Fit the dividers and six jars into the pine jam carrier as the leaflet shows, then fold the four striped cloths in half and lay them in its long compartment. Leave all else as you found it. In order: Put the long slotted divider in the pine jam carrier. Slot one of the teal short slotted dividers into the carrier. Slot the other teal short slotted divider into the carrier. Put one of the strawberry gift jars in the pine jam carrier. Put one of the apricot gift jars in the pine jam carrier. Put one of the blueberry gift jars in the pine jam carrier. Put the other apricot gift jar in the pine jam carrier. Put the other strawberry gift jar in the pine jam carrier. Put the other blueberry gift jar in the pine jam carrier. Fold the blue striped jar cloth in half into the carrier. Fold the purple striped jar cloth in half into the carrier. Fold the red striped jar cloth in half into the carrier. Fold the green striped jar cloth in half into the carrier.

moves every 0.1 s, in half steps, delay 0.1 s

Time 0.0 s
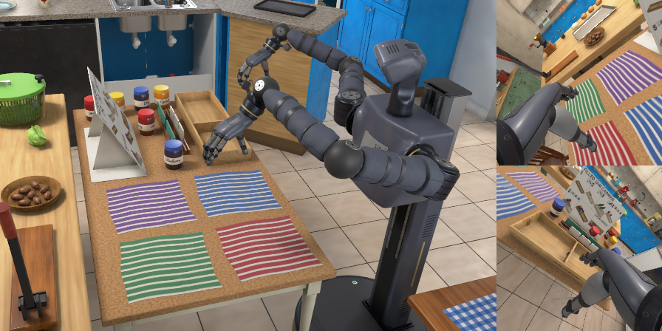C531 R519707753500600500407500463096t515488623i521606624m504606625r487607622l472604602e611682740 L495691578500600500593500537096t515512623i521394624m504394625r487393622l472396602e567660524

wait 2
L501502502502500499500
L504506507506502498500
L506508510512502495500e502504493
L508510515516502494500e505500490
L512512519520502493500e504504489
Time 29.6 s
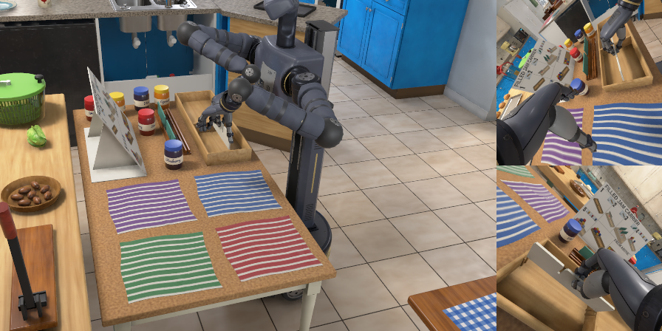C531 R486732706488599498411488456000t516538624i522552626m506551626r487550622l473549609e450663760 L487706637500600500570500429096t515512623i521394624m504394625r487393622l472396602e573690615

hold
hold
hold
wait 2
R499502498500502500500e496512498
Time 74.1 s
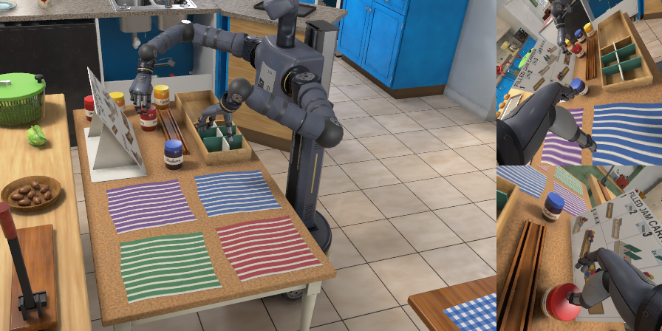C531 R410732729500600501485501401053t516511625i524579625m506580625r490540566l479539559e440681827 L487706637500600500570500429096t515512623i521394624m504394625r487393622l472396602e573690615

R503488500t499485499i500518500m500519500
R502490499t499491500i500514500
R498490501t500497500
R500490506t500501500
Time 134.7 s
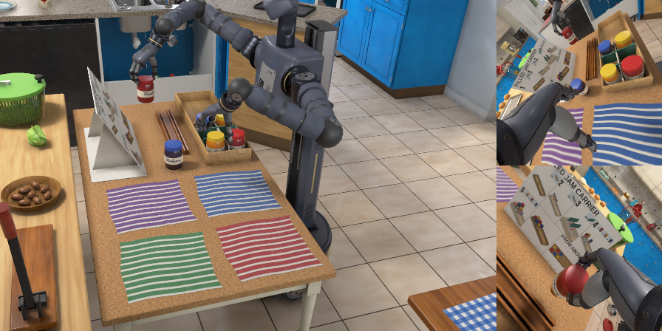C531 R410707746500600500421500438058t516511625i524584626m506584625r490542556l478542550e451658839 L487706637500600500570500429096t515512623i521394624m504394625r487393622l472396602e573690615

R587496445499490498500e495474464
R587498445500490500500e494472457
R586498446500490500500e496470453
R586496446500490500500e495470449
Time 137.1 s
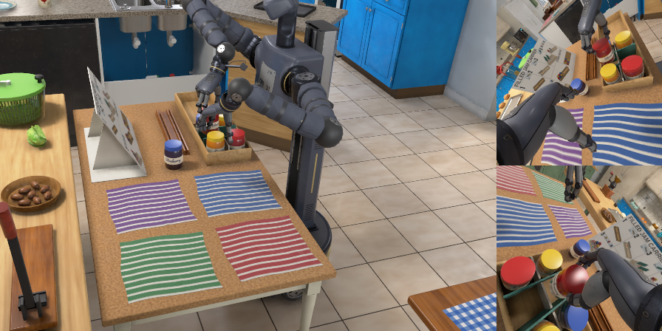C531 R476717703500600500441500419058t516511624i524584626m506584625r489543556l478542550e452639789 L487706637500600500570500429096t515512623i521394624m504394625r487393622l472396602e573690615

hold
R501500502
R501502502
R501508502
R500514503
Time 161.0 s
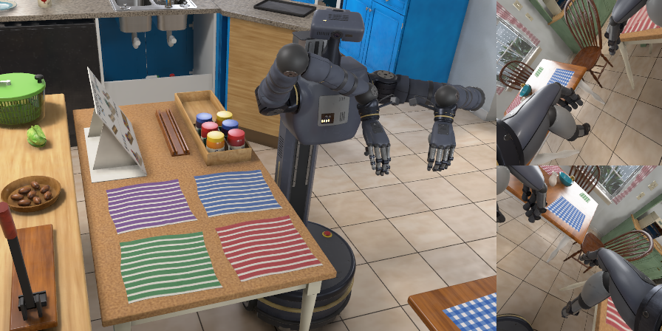C531 R615715616500600501530501405096t515488623i521606624m504606626r488607621l472604602e538631615 L661715618500600500522500598040t515481625i521426625m504426625r488425622l473423609e718691699

B500500448
B500500442
R499500498 B500500436
B500500431
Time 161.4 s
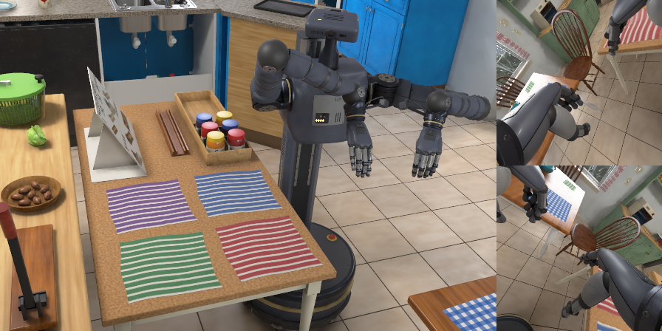C531 R600715612500600500515500401096t515488623i521606624m504606626r488607621l472604602e524631622 L645715607500600500536500593040t515481625i521426625m504426625r488425622l473423609e715691677

B500500427
R498500501500502500500 B500500424
B500500421
B500500419
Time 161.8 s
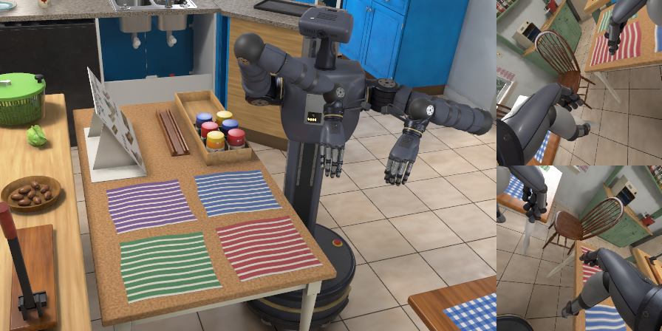C531 R578715610500600500493500400096t515488623i521606624m504606626r488607621l472604602e506631635 L622715595500600500556500583040t515481625i521426625m504426625r488425622l473423609e705691648

B500500417
L498500501 B500500415
B500500415
B500500415
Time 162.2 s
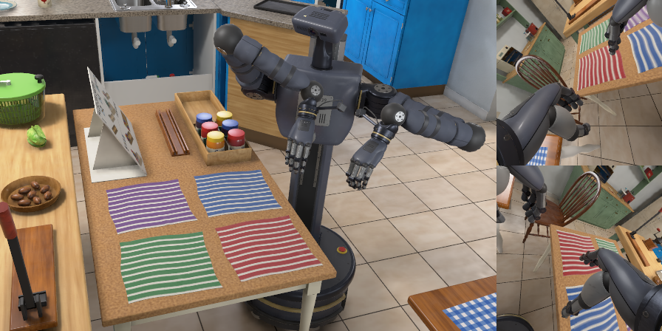C531 R553715613500600500468500405096t515488623i521606624m504606626r488607621l472604602e490631655 L592715587500600500574500567040t515481625i521426625m504426625r488425622l473423609e686691619

B500500416
B500500418
B500500421
B500500424
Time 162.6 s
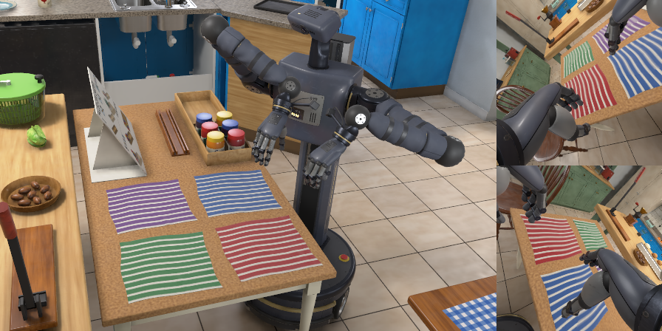C531 R530715622500600500446500416096t515488623i521606624m504606626r488607621l472604602e480631679 L561715588500600500589500546040t515481625i521426625m504426625r488425622l473423609e660691595

B500500427
B500500432
B500500437
B500500442
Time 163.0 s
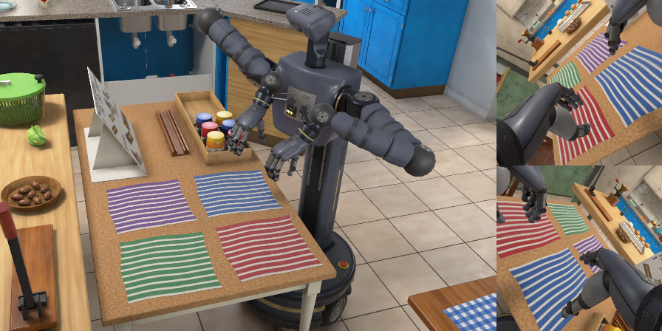C531 R512715634500600500429500430096t515488623i521606624m504606626r488607621l472604602e475631701 L535715594500600500597500526040t515481625i521426625m504426625r488425622l473423609e633691580

B500500448
B500500455
L502500499 B500500461
B500500468
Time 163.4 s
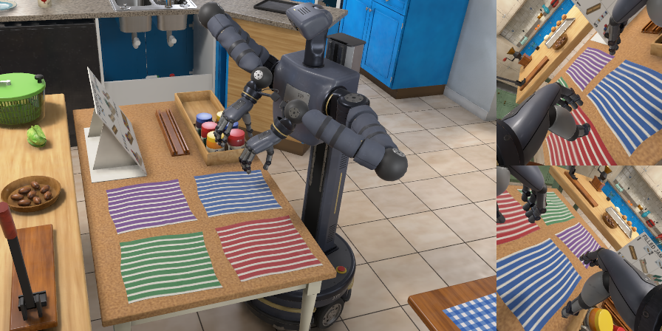C531 R501715646501600500418500442096t515488623i521606624m504606626r488607621l472604602e475631717 L517715602500600500599500510040t515481625i521426625m504426625r488425622l473423609e611691573

R502500499 B500500475
B500500482
R502500499500498500500 L503500497 B500500490
hold
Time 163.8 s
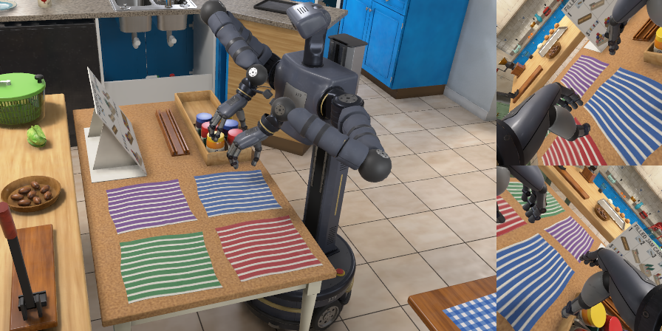C531 R496715652500600500414500449096t515488623i521606624m504606626r488607621l472604602e476631725 L509715607500600500600500502040t515481625i521426625m504426625r488425622l473423609e601691570

hold
L501498502
hold
hold
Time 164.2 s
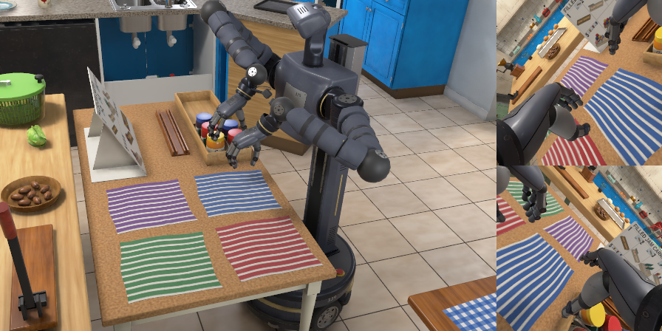C531 R496715652501600500414500449096t515488623i521606624m504606626r488607621l472604602e476631726 L509715608500600500600500502040t515481625i521426625m504426625r488425622l473423609e600691570

L498500501
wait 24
R500504500t500511502i500490502m500495500r500494500l500496502 L500504500
R500508500t500517502i500484502m500488500r500488500l501491505 L500508500
R501518502t500515501i500486501m500489500r500488500l500493504 L501516502
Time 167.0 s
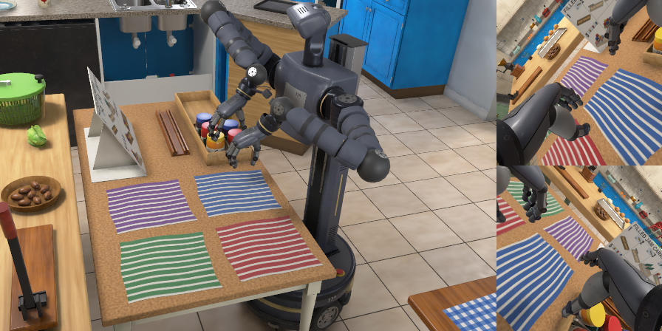C531 R496715652500600500414500449096t515490624i521603625m504605626r488605622l472603603e476631726 L509715608500600500600500502040t515481625i521426625m504426625r488425622l473423609e600691570

R501526502t500510500i500491500m500489500r500488500l500494503 L501526502
R503536500t500510500i500491500m500488500r500488500l500491503 L503536500
R503542500t500512500i500491500m500488500r500488500l501489502 L502542499
R503546500t500511500i500491500m500488500r500488500l500489501 L502546499
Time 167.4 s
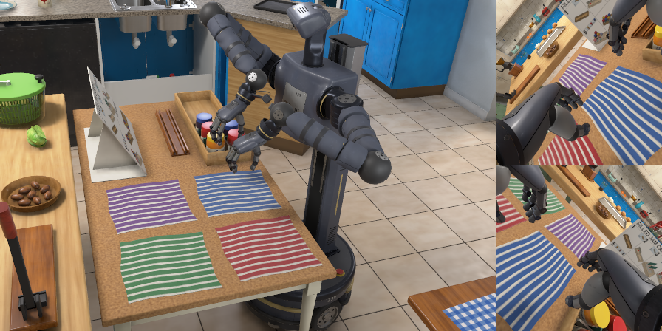C531 R496720652500600500414500449064t515508625i521586626m504589626r488588622l472592608e475633723 L509720608500600500600500501040t515481625i521426625m504426625r488425622l473423609e602693570

R503546500t500499500i500501500m500499500r500495500l500493500 L503548500
R504546502500502500500t500503499i500498499m500498499r500495500l500493500e502516469 L501546502500502500500
R504546502t500501499i500495499m500496499l500497500e501518467 L501546502
R503546500t500504500i500495500m500495500r500497500l500497500e486534472 L503546500
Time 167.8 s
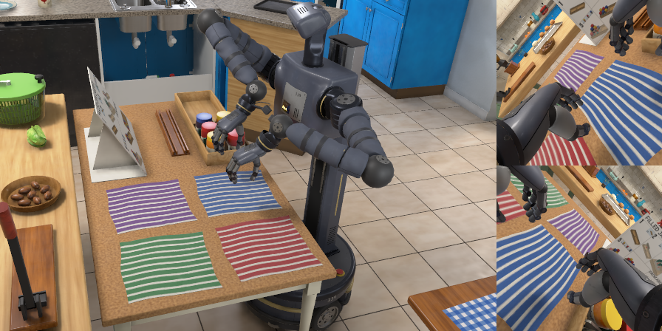C531 R497730652500600500414500449051t515515625i521581626m504581625r488578622l472580609e475638717 L509730608500600500600500501040t515481625i521426625m504426625r488425622l473423609e604696571

R501546502i500496500m500496500e473552476 L502546499
R500548500t500504500m500500501e469562480 L500546500
R500546500t500501500m500499500e470564481 L500546500
R500546500e473564484 L500546500
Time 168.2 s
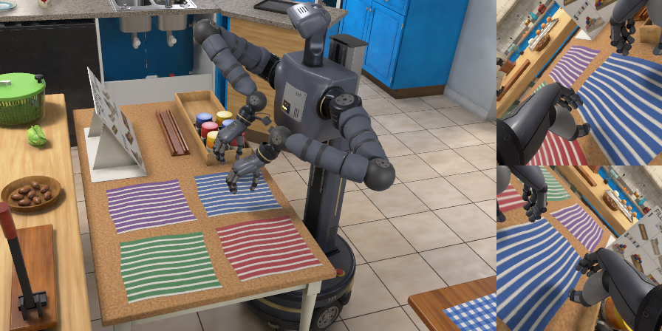C531 R497740652501600500414501449041t515519625i521574625m504576625r488575622l472577609e470647711 L510740608500600500600500501040t515481625i521426625m504426625r488425622l473423609e606699572

R500544500498500501500e474566486 L500546500
R500540500m500499500e479558489 L501538502
R500530500e486544493 L501530502
R501520502e490532498 L500520500
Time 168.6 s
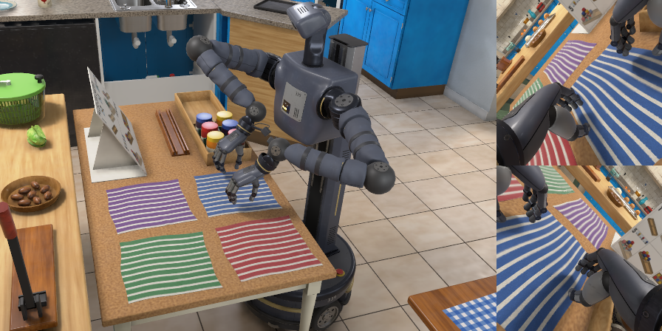C531 R497750652500600500414500449040t515520624i521574625m504575625r488575622l472577609e465661708 L510750608500600500600500501040t515481625i521426625m504426625r488425622l473423609e607702572

R500512503e490528501 L500512500
R500506500 L500506500
R500504500 L498504501
R500506500 L500506500
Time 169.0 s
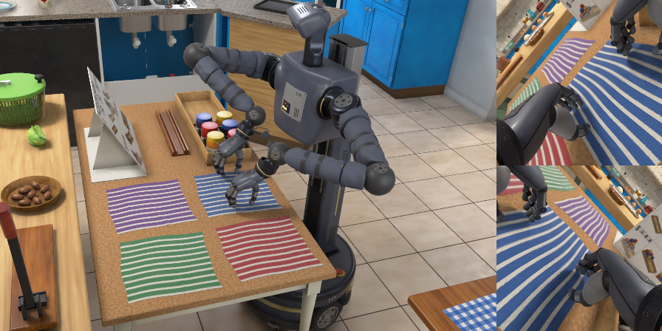C531 R497753652500600500414500449039t515520624i521574625m504574625r488575622l472577609e462666708 L510753608500600500600500501040t515481625i521426625m504426625r488425622l473423609e607703572

R500510500 L501508502
R500508500 L500508500
R500504500 L500506500
L500502500
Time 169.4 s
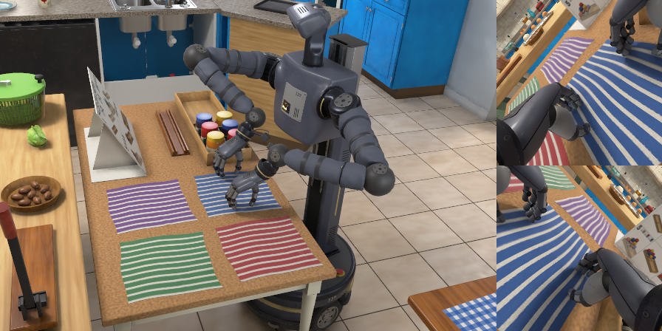C531 R497755652500600500414500449039t515520624i521574625m504574625r488575622l472577609e462668707 L510755608500600500600500501040t515481625i521426625m504426625r488425622l473423609e607704572

hold
hold
R501502502 L500500500
R500504500 L500502500
R500506500e496512501
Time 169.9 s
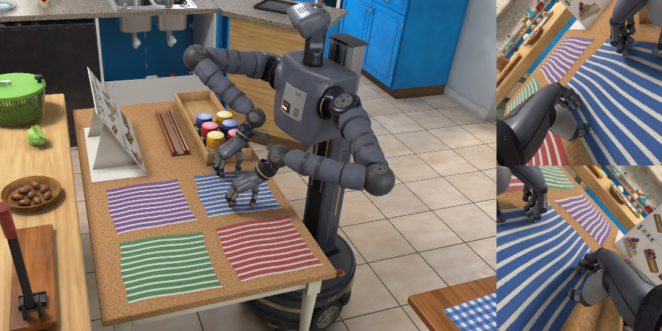C531 R498755652500600500414500449039t515520624i521574625m504574625r488575622l472577609e462668707 L510755608500600500600500501040t515481625i521426625m504426625r488425622l473423609e607704572

Re493518504 L500502500
hold
hold
R500502500 L500502500
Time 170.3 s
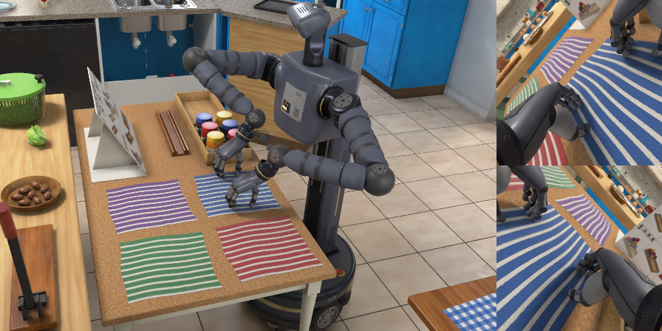C531 R497755652500600500414500449039t515520624i521574625m504574625r488575622l472577609e462670708 L510755608500600500600500501040t515481625i521426625m504426625r488425622l473423609e607704572

hold
Rt499499500
R500504500498500501500 L501502502501500502500t499500500i500499500
R501504502498500504500t499500500r500497500l500497500 L501502502501500504500i501500500r500503500l500503500
Rt500506499i500497500m500499500r500494500l500494500 Lt500494499i500503500m500502500r500506500l500506500
Rt501511498i500495499m500497499 Lt501489498i500506499m500503499
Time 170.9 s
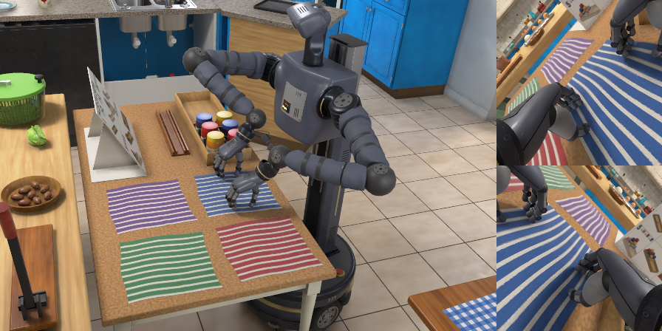C531 R498755652499600499414498449039t515520624i521574625m504574625r488573622l472575609e462670707 L510755608498600500600502501040t514480624i521426625m504426625r488427622l473425609e608704573

Rt501515497i500493499m500496499 Lt502485497i499508499m500504499r500504500
Rt501510499i500496500m500498500r500498500 Lt501487498i500506499m500504499r500503500l500503500
Rt500509499i500496500m500497500r500498500l500498500 Lt501492498i500505499m500504499r500503500l500503500
Rt500508499i500496500m500497500r500497500l500497500 Lt500497500m500504500r500504500l500504500
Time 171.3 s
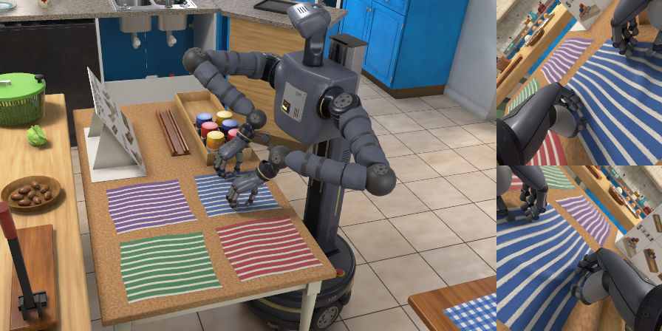C531 R498756652499600499414498449024t516530623i521568625m504571625r488568622l472571609e462670707 L510756608498600500600502501018t516465622i521434624m504430624r488433622l472430609e608704573

Rt500509498i500495499m500496500r500496500l500496500 Li500502500l500503500
Rt501507499i500495499m500496500r500496500l500496500 Lt499509502i500496501m500498501r500501500l500501500
Ri499495499m500496500r500496500l500496500 Lt499503502i500499501m500499501r500501500l500502500
Rt500503499i499495499m500496499 L500500500t499505502m500502501r500499500l500499500
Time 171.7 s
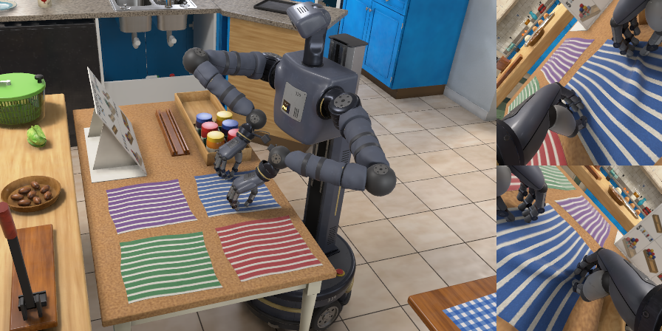C531 R497756652498600499414498449011t516539622i521563624m504567625r488564622l472566609e462670707 L510756608498600500600502501019t516468623i521435624m504433625r488436622l472433609e608704573

Rt500502499m500495499r500497500l500497500 Lt500501500i500499500m500500501r500501500l500501500
Rt499500500i500499500m500497500 Lt500494498i500503499m500503499r500503500l500502500
Rr500498500l500498500 Lt501488497i500506499m500504499l500503500
Rt500502500i500498500m500497500
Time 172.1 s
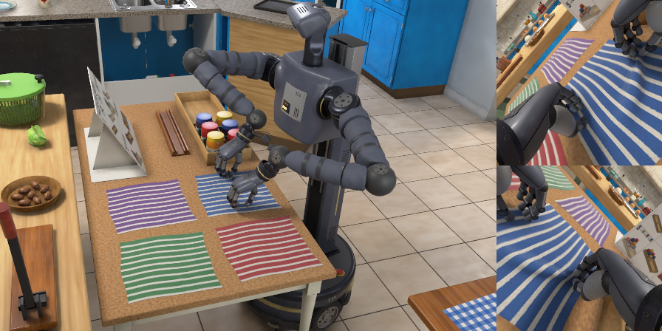C531 R497756652498600499414498449006t516541621i520559624m504564624r488561622l472563609e462671707 L510755608498600500600502501015t515465622i521436624m504434625r488438622l472435609e608704573

Rt500504499r500499500l501498500 Lm500502499
Rm500496499r500498500 Lt499510504i500498502m500502501r500499500l500499500
Ri500498500l500498500 Lt499508503i500497501m500499501r500502500l500502500
Rt500502500 Lt500500501i500501500m500501500r500503500l500503500
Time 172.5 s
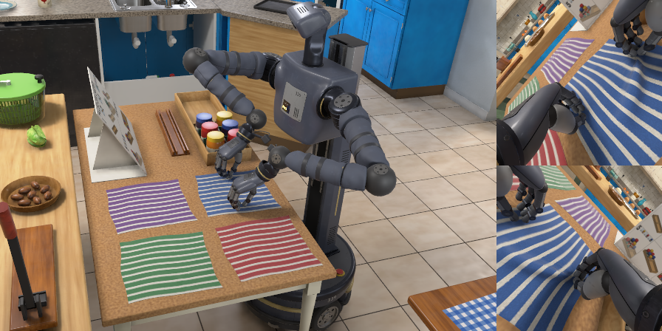C531 R497756652498600499414498449001t516544620i520558624m504562624r488559622l473561609e462670707 L510755608498600500600502501009t516462623i521440625m504437625r488438622l472436609e608704573

Ri500498500m500497500r500499500 Lt500498501i500503500m500505500r500505500l500506500
Rt500502500r500499500l500499500 Lm500504500r500505500l500506500
Rt500503499i500497499m500497500r500498500l500498500 Lt500497501i500503501m500504501r500505500l501506500
Ri500496499m500497499r500498500 Lt500496500i500503500m500505500r500505500l501506500
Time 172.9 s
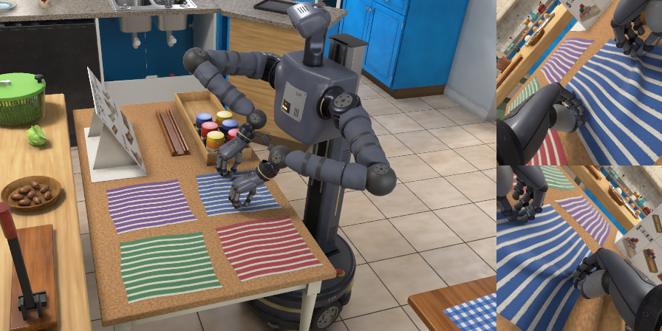C531 R498756652498600499414498449000t516544621i520557624m504560625r488557622l472559609e462670707 L510755608498600500600502501005t515462624i521442625m504441625r488444622l472443610e608704573

Rm500497499 Lt500495500i500505500m500505500r500505500l500506500
Rt501503499r500499500 Lt500493500i500505500m500506500r500506500l500505500
Ri500496499l500499500 Li500505500m500505500r500505500
Rm500498500r500499500 Lt500498499i500505500m500505500
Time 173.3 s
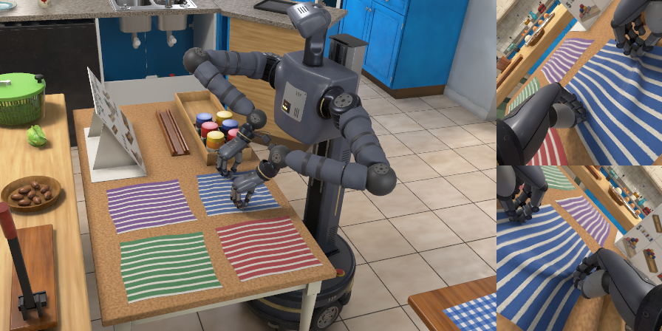C531 R498756652498600499414498449000t516545621i521557624m504558624r488555622l472558609e462670707 L510755608498600500600502501000t515460626i521447626m504447626r487451622l472450610e608704573

Rt500504499 Li500506499m500506500
Ri500495499 Lt500489497i500504499m500501499
Rr500499500l501499500 Lt501482495i499505498m500501498
Rm500497499 Lt501477493i499508497m500502498
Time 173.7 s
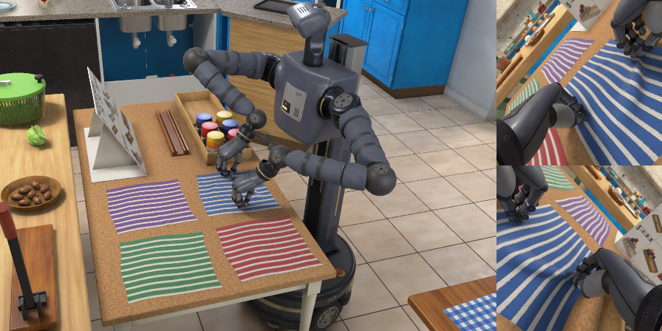C531 R498756652498600499414498449000t516545621i521557625m504558625r488555622l472557609e462670707 L510755608498600500600502501000t515460626i521450626m504451625r488453622l472451610e608704573

Rt500505499i500494498r500499500l500499500
Rl500499500
Rm500497499r500499500
Rr500499500l500499500
Rt500505498m500497499r500499500l500499500
Ri499493498
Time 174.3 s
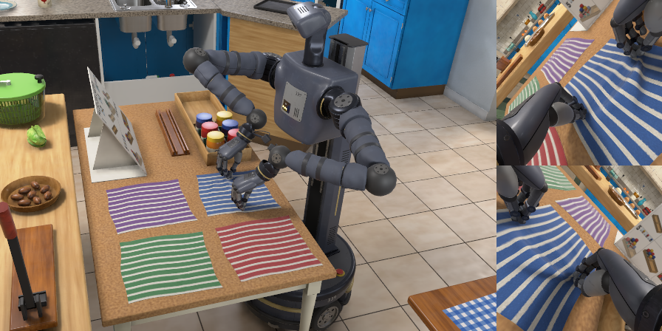C531 R498756652498600499414498449000t516546622i522556625m504557624r488553622l472554609e462670707 L510755608498600500600502501000t514455625i522448626m504451625r488453622l472451610e608704573

Rr500499500
hold
Rl500499500 L499498498
Rt501505498m501497500 L499494498i499508497
Lt502493497i499501499m500496500r499493501l499495501
Rt501506498m500497499 L498496501t500514501i500488500m500487501r499480502l498484501
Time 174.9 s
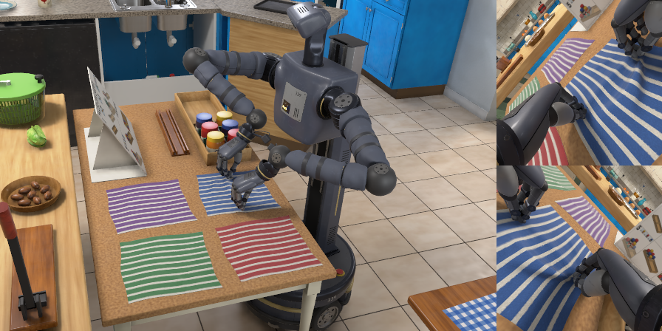C531 R497756652498600499414498449000t516546622i521556625m504556625r488552622l472553609e462670707 L510755608498600500600502501000t514454625i522447626m504450625r488453622l472450610e608704573

Rr500499500 Lt501522500i500479500m499478500r499475500l499477500
Rm500497499 Lt501521500i499483500m500484500r501483499
Lt500517499i499488499m501488500r501493498l502488499
Ri499493498l500499500 Lm501494500r501495499l502493499
